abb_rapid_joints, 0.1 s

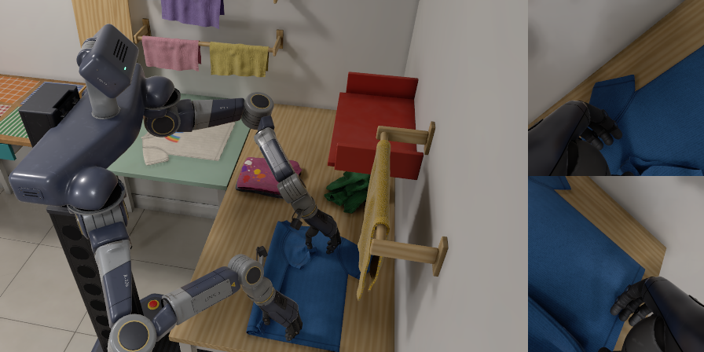R joints 54 68 -99 99 45 -66 53, 499 -201 839, -15 0 -99, 99 0 -15, 42, tips 15 18 124, 20 75 125, 4 76 125, -13 76 122, -28 77 109. L joints 25 80 -106 78 52 -57 70, 586 87 838, -9 0 -100, -100 0 9, 43, tips 15 -18 124, 21 -75 126, 4 -75 125, -13 -76 121, -27 -78 109. Torso joints 568. Base. Camera 591 -945 1982, -13 75 -64, 99 17 0
T_ROB_R: MoveAbsJ [54.5,68.4,-99.2,99.1,44.8,-66.4,53.1], vmax, fine, tool0;
T_ROB_R: g_MoveTo 42.4;
T_ROB_R: Set_thumb [14.9,18.0,124.3];
T_ROB_R: Set_index [20.5,75.3,124.9];
T_ROB_R: Set_middle [3.6,75.6,125.0];
T_ROB_R: Set_ring [-12.6,75.8,121.5];
T_ROB_R: Set_little [-28.0,77.3,109.2];
T_ROB_L: MoveAbsJ [24.5,80.3,-106.0,77.8,52.1,-57.1,69.6], vmax, fine, tool0;
T_ROB_L: g_MoveTo 42.6;
T_ROB_L: Set_thumb [15.0,-17.7,124.5];
T_ROB_L: Set_index [21.0,-75.3,125.7];
T_ROB_L: Set_middle [3.8,-75.4,125.2];
T_ROB_L: Set_ring [-12.7,-75.6,121.4];
T_ROB_L: Set_little [-27.3,-77.9,108.9];
Set_torso [567.9];
Set_base [0.0,0.0,0.0];

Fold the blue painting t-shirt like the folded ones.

T_ROB_R: MoveAbsJ [54.4,68.0,-98.9,99.0,41.9,-64.9,53.9], vmax, fine, tool0;
T_ROB_R: g_MoveTo 42.3;
T_ROB_R: Set_thumb [15.0,17.8,124.3];
T_ROB_R: Set_index [20.5,75.4,125.3];
T_ROB_R: Set_middle [3.6,75.9,125.1];
T_ROB_R: Set_ring [-12.6,75.9,121.5];
T_ROB_R: Set_little [-28.0,77.4,109.1];
T_ROB_L: MoveAbsJ [24.2,80.5,-105.9,76.9,50.5,-56.0,70.4], vmax, fine, tool0;
T_ROB_L: g_MoveTo 42.5;
T_ROB_L: Set_thumb [15.1,-17.8,124.5];
T_ROB_L: Set_index [20.8,-75.6,125.7];
T_ROB_L: Set_middle [3.8,-75.9,125.1];
T_ROB_L: Set_ring [-12.6,-75.6,121.4];
T_ROB_L: Set_little [-27.2,-78.0,108.9];
